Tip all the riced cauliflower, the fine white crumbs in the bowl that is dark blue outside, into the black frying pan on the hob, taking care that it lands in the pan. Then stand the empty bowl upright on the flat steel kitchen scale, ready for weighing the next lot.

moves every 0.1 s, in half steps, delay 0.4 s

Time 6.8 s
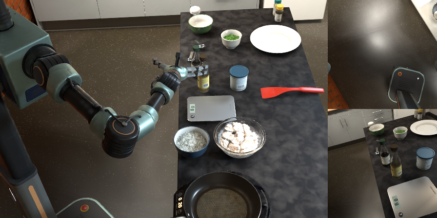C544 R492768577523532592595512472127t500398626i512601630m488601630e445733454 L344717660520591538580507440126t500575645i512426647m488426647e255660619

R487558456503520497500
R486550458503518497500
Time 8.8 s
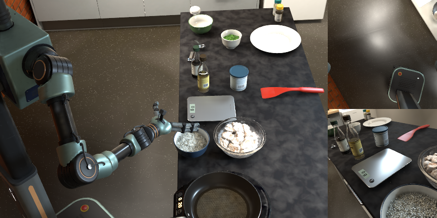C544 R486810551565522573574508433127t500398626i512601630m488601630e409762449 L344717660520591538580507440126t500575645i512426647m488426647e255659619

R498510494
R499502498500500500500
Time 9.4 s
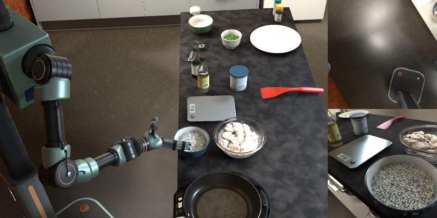C544 R481824544576523560561502421127t500398626i512601630m488601630e390773456 L343717660520591538580507440126t500575645i512426647m488426647e255659619

hold
R499496498
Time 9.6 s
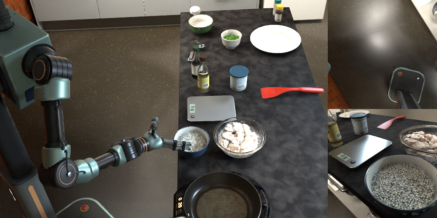C544 R481824544576523560562502421127t500398626i512601630m488601630e390773456 L343717660520591538580507440126t500575645i512426647m488426647e255659619

hold
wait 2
R506512492499504498500t500507506i500492505m500492505
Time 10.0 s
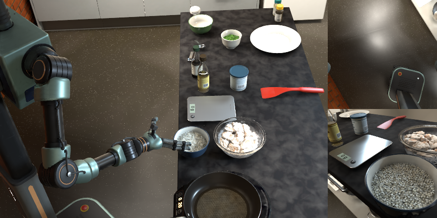C544 R481824544576523560562502421127t500398626i512601630m488601630e390773456 L343717660520591538580507440126t500575645i512426647m488426647e255659619

R512528485497510499500t500512510i500487508m500487508
R516550480496516499500t500512510i500488508m500488508
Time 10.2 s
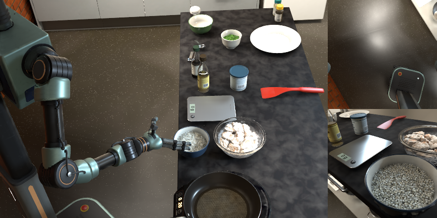C544 R481824544576523560562502421127t500398626i512601630m488601630e390773456 L343717660520591538580507440126t500575645i512426647m488426647e255659619

R518566479496520501500t500502501i500498501m500498501
R524576490499518503500t500510506i500491505m500491505
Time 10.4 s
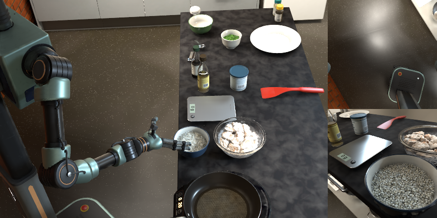C544 R481824544576523560562502421127t500398626i512601630m488600630e390773456 L343717660520591538580507440126t500575645i512426647m488426647e255659619

R532572506499514503500t500503502i500497502m500497502
R535556518499508503500t500509506i500492505m500492505
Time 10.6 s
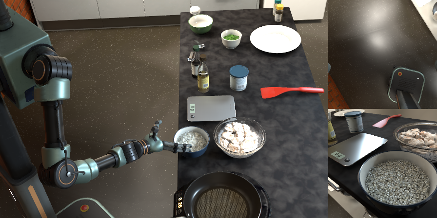C544 R483828542579523557558501419127t500406633i512592635m488592635e389775458 L343717660520591538580507440126t500575645i512426647m488426647e255659619

R537536522499504503500t500499500i500502499m500502499
R528518516i500502499m500502499
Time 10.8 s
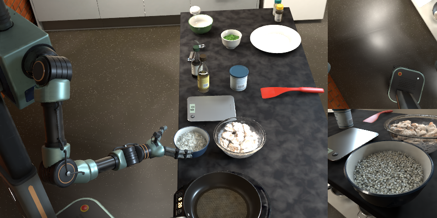C544 R485836539583524550552500415127t500408634i512590637m488590637e387778463 L343717660520591538580507440126t500575645i512426647m488426647e255659619

R518508509
R507504502
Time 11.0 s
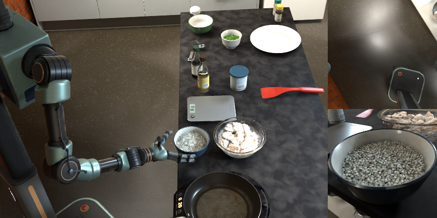C544 R489843541585525547548500412127t500413637i512585639m488585639e388783470 L343717660520591538580507440126t500575645i512426647m488426647e255659619

R502500499
hold
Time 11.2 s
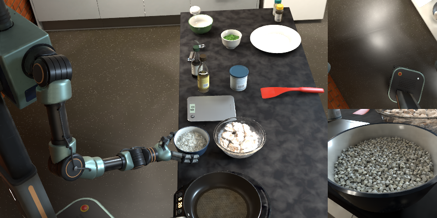C544 R493846543585525546547500412127t500414639i512585640m488585640e390786475 L343717660520591538580507440126t500575645i512426647m488426647e255659619

hold
Rt500504503i500496503m500496503
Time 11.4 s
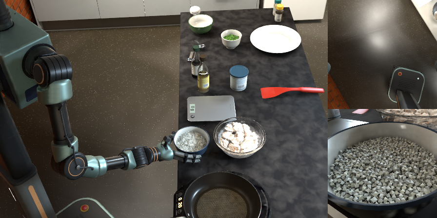C544 R494847544585526546547500412127t500412638i512586639m488586639e392787477 L344717660520591538580507440126t500575645i512426647m488426647e255659619

Rt500512507i500488507m500488507
Rt500512507i500487507m500487507
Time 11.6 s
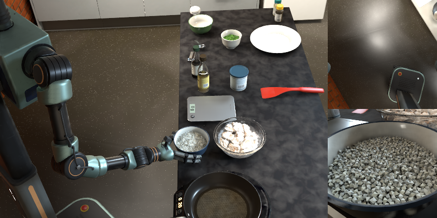C544 R494847544585526546547500412127t500412638i512586639m488586639e392787478 L343717660520591538580507440126t500575645i512426647m488426647e255659619

Rt500511505i500487505m500487505
Rt500508502i500501499m500489502
Rt500506501i500504498m500488501
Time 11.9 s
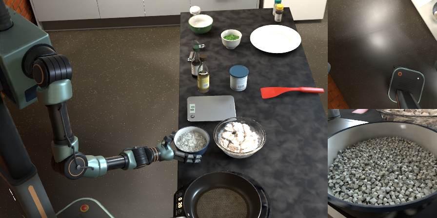C544 R494847544585526546547500412127t500413638i512586639m488586639e392787478 L343717660520591538580507440126t500575645i512426647m488426647e255659619

Rt500495498m500488500
Rt500498500i500490504m500497501
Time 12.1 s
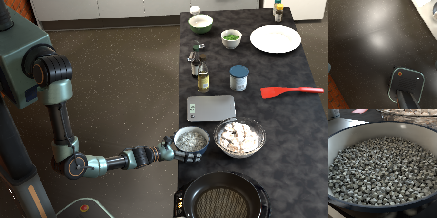C544 R494847544585526546547500412127t500421643i512578644m488577644e392787478 L343717660520591538580507440126t500575645i512426647m488426647e255659619

Rt500511504i500480506m500490503 L499498498
Rt500526507i500473507m500484504
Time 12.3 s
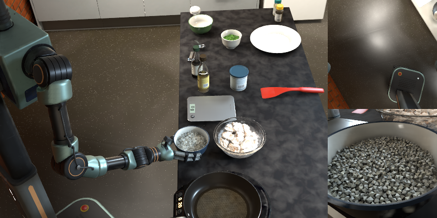C544 R494847544585526546547500412127t500426645i512575645m488570647e392787477 L343717660520591538580507440126t500575645i512426647m488426647e255659619

Rt500528507i500476505m500481504
Rt500531507i500472504m500478502
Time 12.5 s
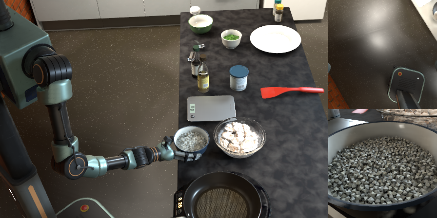C544 R494847544585526546547500412127t500426644i512579643m488566646e392787478 L343717660520591538580507440126t500575645i512426647m488426647e255659619

hold
hold
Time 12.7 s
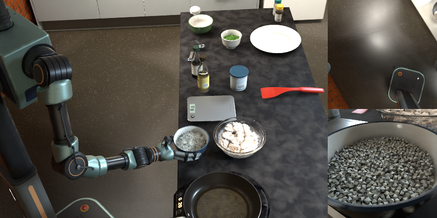C544 R494847544585526546547500412127t500425644i512572646m488565647e392787478 L343717660520591538580507440126t500575645i512426647m488426647e255659619

R500492500m500478502
R500484500
R499470496
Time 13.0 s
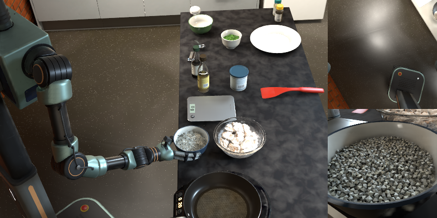C544 R494847544585526546547500412124t500427645i512571646m488564647e392787478 L343717660520591538580507440126t500575645i512426647m488426647e255659619

R499458490501500497500
R500446481501502497500
R502436468503504495500
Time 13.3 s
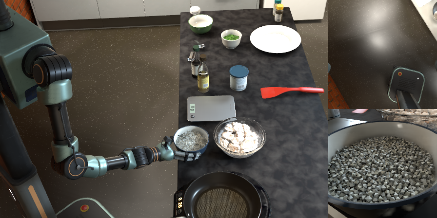C544 R494847544585526546547500412124t500427645i512571646m488564647e392787477 L344717660520591538580507440126t500575645i512426647m488426647e255659619

R507430451504508494500
R515428436505512496500
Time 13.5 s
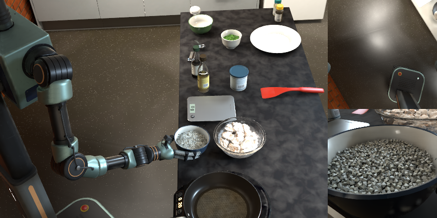C544 R494845544585526546547500412124t500427646i512571646m488564647e392786476 L344717660520591538580507440126t500575645i512426647m488426647e255659619

R524434425509518497500
R530438418512524498500
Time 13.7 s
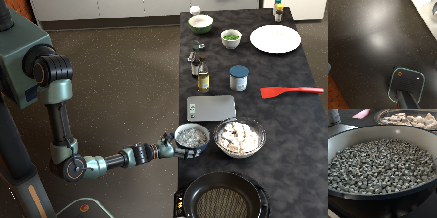C544 R494840542585526545547500412124t500427646i512571646m488564647e392784472 L344717660520591538580507440126t500575645i512426647m488426647e255659619

R535446421516528499500
R538448424521530499500
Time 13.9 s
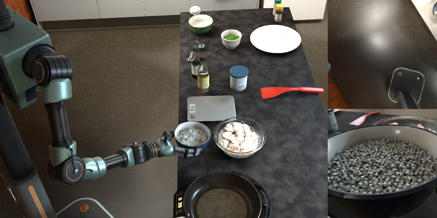C544 R495833537587524543545500411124t500427646i512571646m488564647e393780465 L344717660520591538580507440126t500575645i512426647m488426647e255659619

R541452427523532499500i500471504m500475502
R539458434523530499500
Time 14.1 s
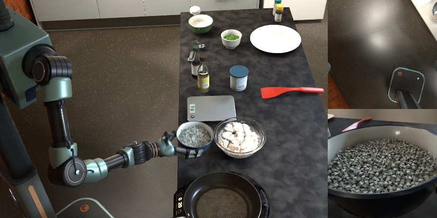C544 R498826529589522539539503408124t500427646i512571646m488564647e397774457 L344717660520591538580507440126t500575645i512426647m488426647e255659619

R537466439525530500500
R536470444526530502500
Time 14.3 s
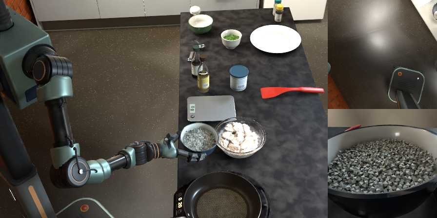C544 R502820521593521532531508405124t500427646i512571646m488564647e401768452 L344717660520591538580507440126t500575645i512426647m488426647e255659619

R535478446524530503500
R534484449522530503500
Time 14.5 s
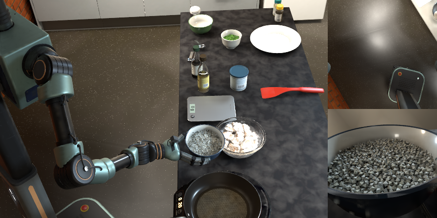C544 R506816513596519523520516403124t500427646i512571646m488564647e407762448 L344717660520591538580507440126t500575645i512426647m488426647e255659619

R530494452521530508500
R526500458520528508500
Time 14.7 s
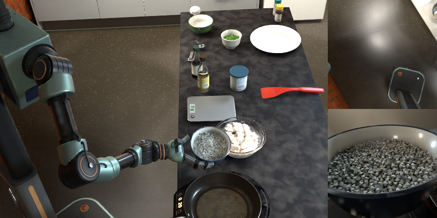C544 R511812506597518514510525404124t500427646i512571646m488564647e411758446 L344717660520591538580507440126t500575645i512426647m488426647e255659619

R519504468515522508500
R510506480511514507500
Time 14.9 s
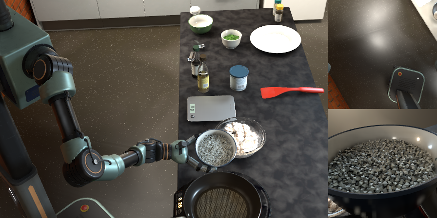C544 R515810501598519506499533406124t500427646i512571646m488564647e415755446 L344717660520591538580507440126t500575645i512426647m488426647e255659619

R503500491
R499496496
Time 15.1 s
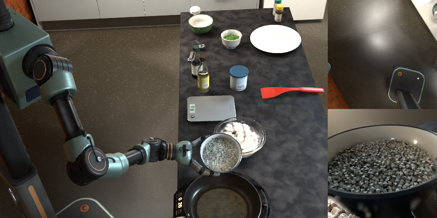C544 R518810495598522497488540409124t500427646i512571646m488564647e418754446 L344717660520591538580507440126t500575645i512426647m488426647e255659619

hold
R496496499499502498500
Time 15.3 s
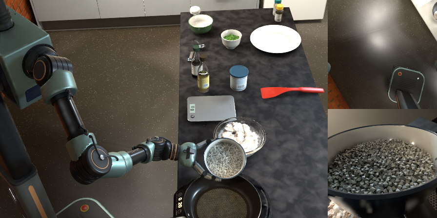C544 R521811491596525490479545413124t500427646i512571646m488564647e420754447 L344717660520591538580508440126t500575645i512426647m488426647e255659619

hold
hold
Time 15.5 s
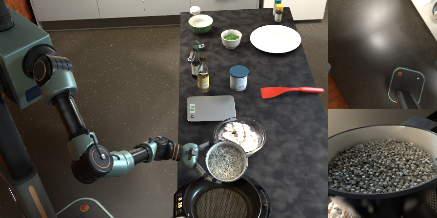C544 R522812490595528488476547415124t500427646i512571646m488564647e421753447 L344717660520591538580508440126t500575645i512426647m488426647e255659619

hold
hold
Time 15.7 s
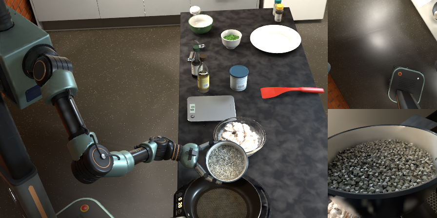C544 R522812490595528488476547415124t500427646i512571646m488564647e421753447 L344717660520591538580508440126t500575645i512426647m488426647e255659619

R494494502
R494492502
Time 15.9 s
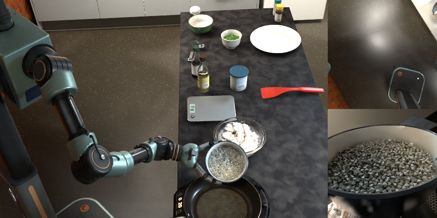C544 R522812490595527487475547415124t500427646i512571646m488564647e421754447 L344717660520591538580508440126t500575645i512426647m488426647e255659619

hold
R496494501
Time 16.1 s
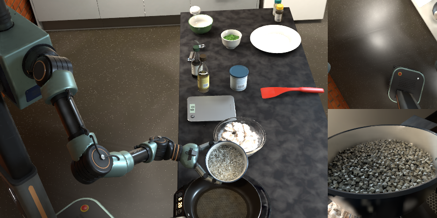C544 R522812490595527487475546415124t500427646i512571646m488564647e421754447 L344717660520591538580508440126t500575645i512426647m488426647e255659619

hold
hold
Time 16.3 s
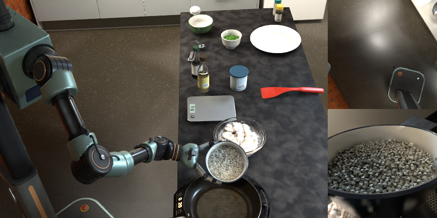C544 R522812490595527487475547415124t500427646i512571646m488564647e421754447 L344717660520591538580508440126t500575645i512426647m488426647e255659619

hold
hold
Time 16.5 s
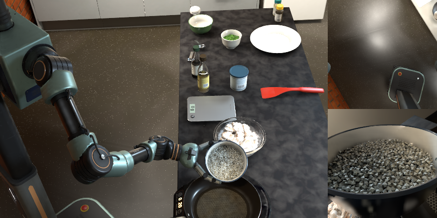C544 R522812490595527487475547415124t500427646i512571646m488564647e421754447 L344717660520591538580508440126t500575645i512426647m488426647e255659619

hold
hold
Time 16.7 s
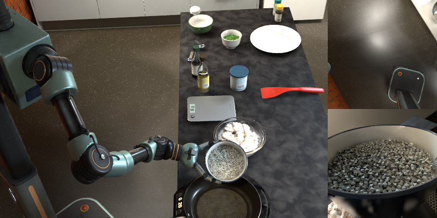C544 R522812490595527487475547415124t500427646i512571646m488564647e421754447 L344717660520591538580508440126t500575645i512426647m488426647e255659619

hold
R498496501509500497500
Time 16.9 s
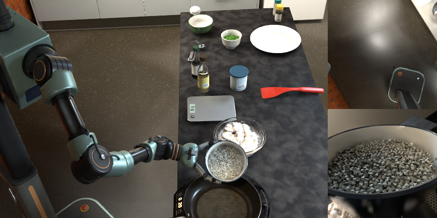C544 R522812490595527487475547415124t500427646i512571646m488564647e421754447 L344717660520591538580508440126t500575645i512426647m488426647e255659619

R499498498522502495500
R501498496529504492500
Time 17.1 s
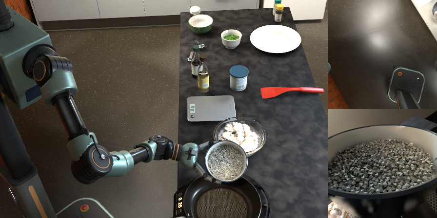C544 R522812490595527487475547415124t500427646i512571646m488564647e421754447 L344717660520591538580508440126t500575645i512426647m488426647e255659619

R501498496535506492500
R501500496537506492500
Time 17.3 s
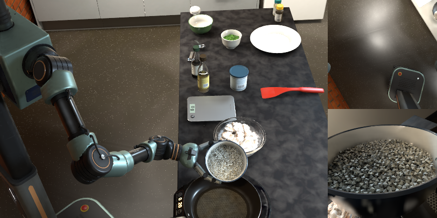C544 R522812490595527487475547415124t500427646i512571646m488564647e421754447 L344717660520591538580508440126t500575645i512426647m488426647e255659619

R502500493535506491500
R501502491535506491500
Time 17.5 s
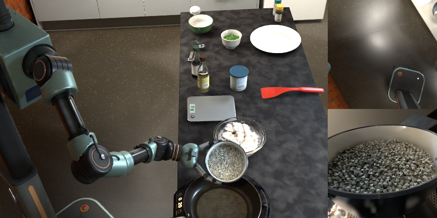C544 R522812490596527488475553419124t500427646i512571646m488564647e421753447 L344717660520591538580508440126t500575645i512426647m488426647e255659619

R499502492531506492500
R497500492527506491500
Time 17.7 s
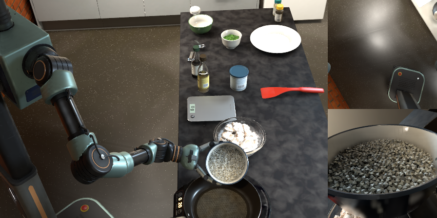C544 R523812489596526490475566429124t500427646i512571646m488565647e421753447 L344717660520591538580508440126t500575645i512426647m488426647e255659619

R498496494521504493500
R498494494519502494500
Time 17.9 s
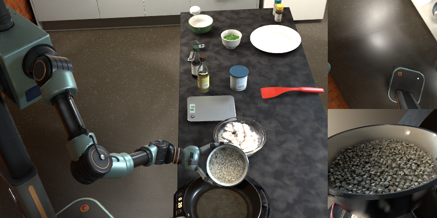C544 R523813489597524491475573436124t500427646i512571646m488565647e420754447 L344717660520591538580508440126t500575645i512426647m488426647e255659619

R497492492519502494500
R496492493517504494500
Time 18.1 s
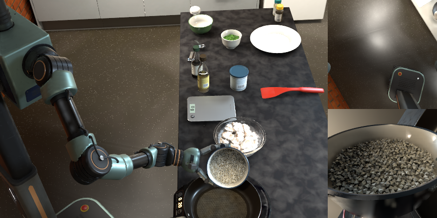C544 R523814488597523491476581446124t500428646i512571646m488565647e419755447 L344717660520591538580508440126t500575645i512426647m488426647e255659619

R496492495516504492500
R496492495516504492500
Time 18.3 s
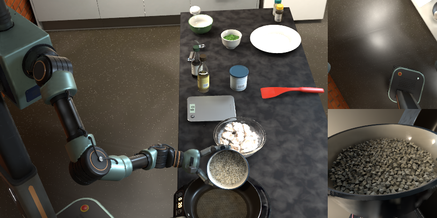C544 R524814487597521492477585453124t500428646i512571646m488565647e419756447 L344717660520591538580508440126t500575645i512426647m488426647e255659619

R498490494517502494500
R497488492517502494500
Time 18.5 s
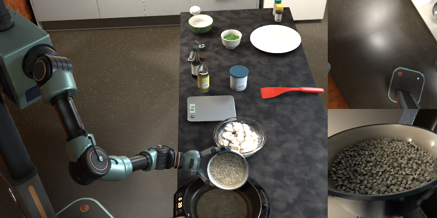C544 R524814486598520493479589460124t500428646i512572646m488565647e419755447 L344717660520591538580508440126t500575645i512426647m488426647e255659619

R497488492516504492500
R496486493516504492500
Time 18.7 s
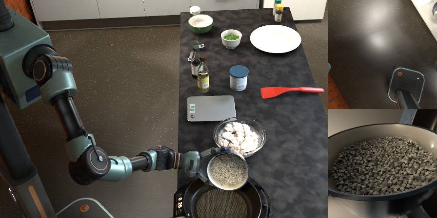C544 R524813485598519492480592465124t500428646i512572646m488565647e419755447 L344717660520591538580508440126t500575645i512426647m488426647e255659619

R496486493516502492500
R495486491519502494500
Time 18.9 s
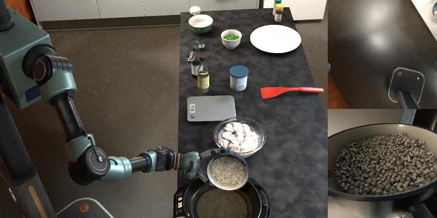C544 R524813485598517492481594471124t500428646i512572646m488565647e419755447 L344717660520591538580508440126t500575645i512426647m488426647e255659619

R496488487519504494500
R496486487520504491500
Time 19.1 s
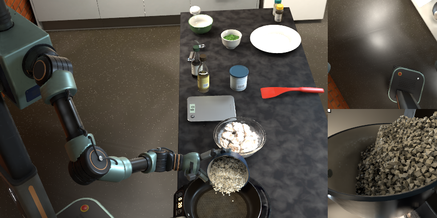C544 R524812484598516492483596478124t500428646i512572646m488565647e419754447 L344717660520591538580508440126t500575645i512426647m488426647e255659619

R496486487520504491500
R493486485522504491500
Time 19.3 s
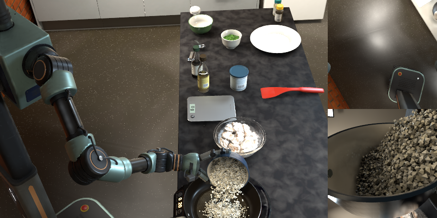C544 R524811483599514492485597484124t500428646i512572646m488565647e419754446 L344717660520591538580508440126t500575645i512426647m488426647e255659619

R492486484522504491500
R492486482526506489500
